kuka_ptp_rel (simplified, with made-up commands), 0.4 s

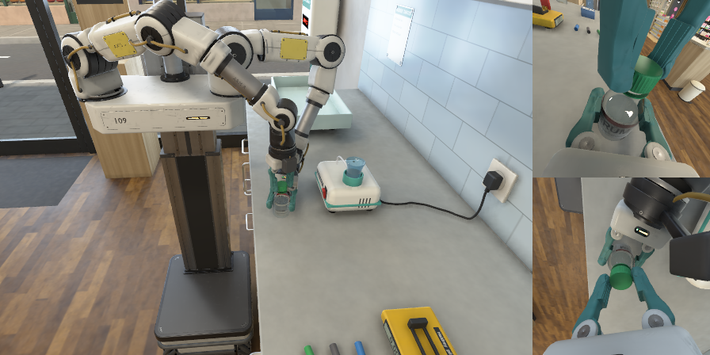R joints -57 67 18 66 -21 49 55, 263 300 1005, 0 1 -100, -39 92 0, 28. L joints 102 87 11 120 -104 -55 156, 269 298 940, 93 -26 -26, -27 -96 0, 46. Torso joints 849. Camera 950 210 1496, -82 6 -56, 8 100 -1

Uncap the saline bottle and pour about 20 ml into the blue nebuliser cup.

R: PTP_REL {A1 5.74, A2 1.70, A3 9.95, A4 0.80, A5 -11.94, A6 1.82, A7 -41.14}
R: GRIP(17.9)
L: PTP_REL {A1 0.04, A2 -0.25, A3 0.04, A4 0.28, A5 0.04, A6 0.03, A7 -0.02}
L: GRIP(37.0)
SET_torso({t1 -1.3})
